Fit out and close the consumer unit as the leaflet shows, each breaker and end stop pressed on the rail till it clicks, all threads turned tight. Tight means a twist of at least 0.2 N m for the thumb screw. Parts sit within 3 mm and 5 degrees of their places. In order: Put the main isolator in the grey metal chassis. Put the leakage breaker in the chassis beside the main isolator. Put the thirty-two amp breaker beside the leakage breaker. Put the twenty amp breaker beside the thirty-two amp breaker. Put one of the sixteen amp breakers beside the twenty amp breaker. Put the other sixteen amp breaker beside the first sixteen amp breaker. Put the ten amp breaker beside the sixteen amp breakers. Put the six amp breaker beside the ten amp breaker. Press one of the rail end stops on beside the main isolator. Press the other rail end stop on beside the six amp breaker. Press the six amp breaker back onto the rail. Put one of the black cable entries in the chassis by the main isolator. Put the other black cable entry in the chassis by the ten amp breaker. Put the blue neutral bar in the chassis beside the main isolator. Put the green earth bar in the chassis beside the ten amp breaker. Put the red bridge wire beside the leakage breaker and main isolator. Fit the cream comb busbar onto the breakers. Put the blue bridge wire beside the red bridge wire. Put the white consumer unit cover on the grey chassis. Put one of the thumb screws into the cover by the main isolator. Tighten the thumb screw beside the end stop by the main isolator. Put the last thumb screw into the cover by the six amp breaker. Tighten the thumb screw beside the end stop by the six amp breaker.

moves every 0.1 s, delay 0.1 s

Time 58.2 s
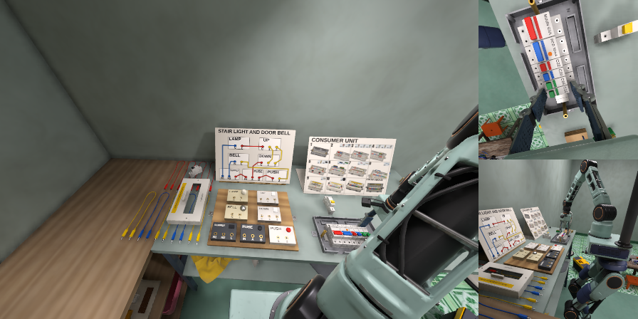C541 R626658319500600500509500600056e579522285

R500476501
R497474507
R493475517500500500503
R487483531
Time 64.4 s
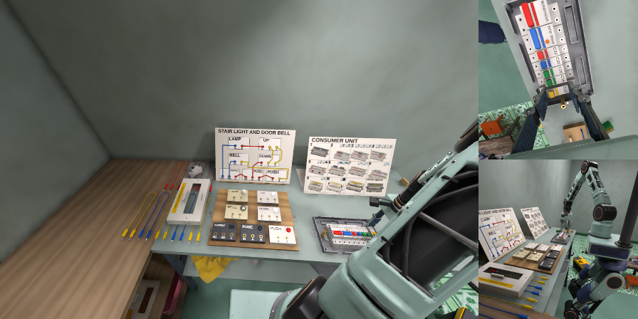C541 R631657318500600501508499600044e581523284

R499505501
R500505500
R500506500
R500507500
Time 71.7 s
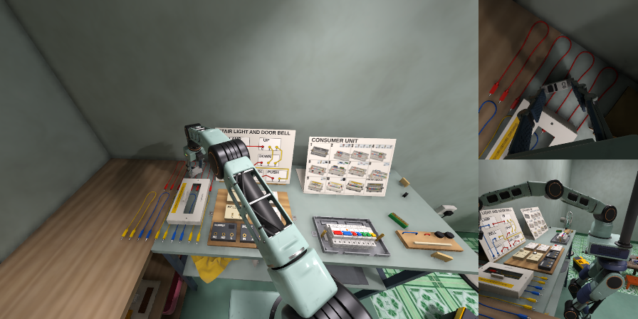C541 R439659416482597518571500570061e493569329

hold
hold
hold
hold
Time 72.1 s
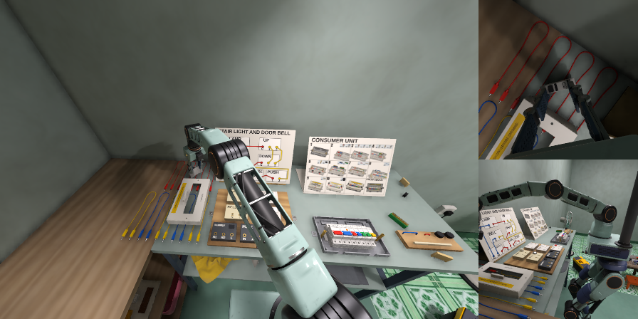C541 R439659416482597518571500570044e493569329

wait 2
R500497500
R500491500
R500479500
R500466500
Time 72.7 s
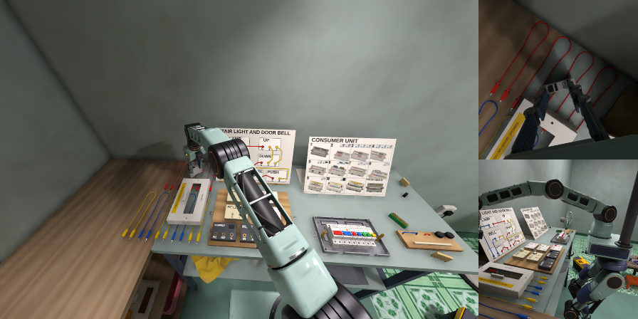C541 R439657416482597518571500570044e493567328

R501454499
R504449497500499500500
R513456492500498500500
R525467486500498500500e516456484
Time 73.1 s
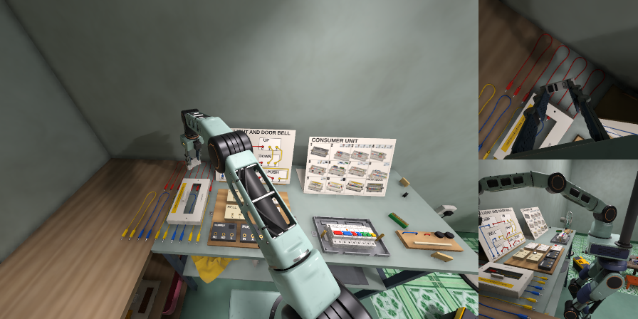C541 R439640415482597519571500571044e495560326

R537482478499497500500e523451480
R546493471499495500500
R551499469499495499500
R551500468499495499500
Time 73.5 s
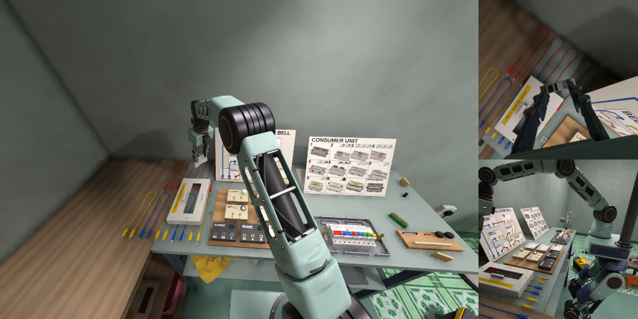C541 R457630404480596518566500575044e509533315

R551501468499495499500
R552500467498494499500
R552500468498494499500
R552500469499495499500
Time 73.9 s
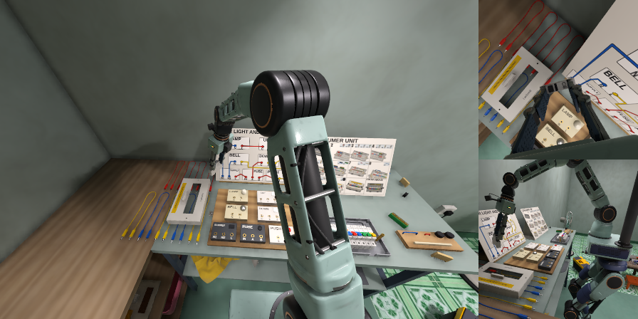C541 R480630389479597516560499580044e523520304

R551500469499495499500
R552500468499495499500
R552501468498495499500
R551500468498495500500
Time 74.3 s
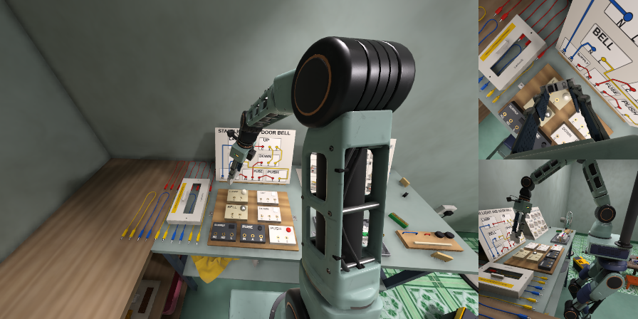C541 R499630377479597515555499584044e531514295

R552500469499495500500
R552500469499494499500
R552500469499494499500
R552500470499495499500
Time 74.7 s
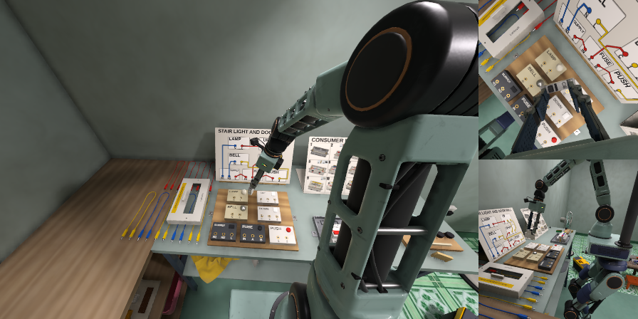C541 R522631362478597513547499588044e539509284

R553500472499495500500
R554500476499495500500
R556500480499495499500
R559501481500494499500
